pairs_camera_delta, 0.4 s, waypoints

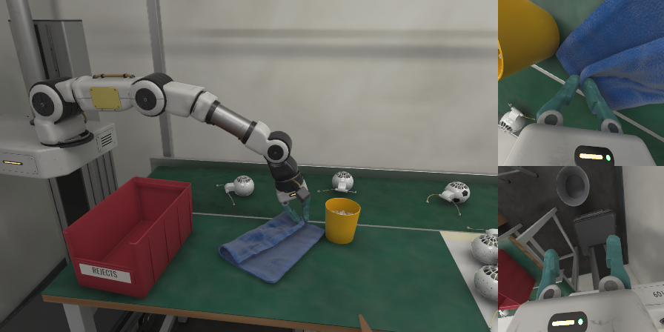R -678 56 646, 0 92 40, -97 -10 22, 72. L 130 128 855, 33 89 31, -94 31 12, 3. Camera 490, 0 -92 -40

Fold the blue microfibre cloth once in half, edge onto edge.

R: position x=+0 y=+0 z=+0 rotation rx=+0.0 ry=+0.0 rz=+0.0 | L: position x=+0 y=+10 z=+4 rotation rx=-0.2 ry=-0.2 rz=+0.0 grip=-3
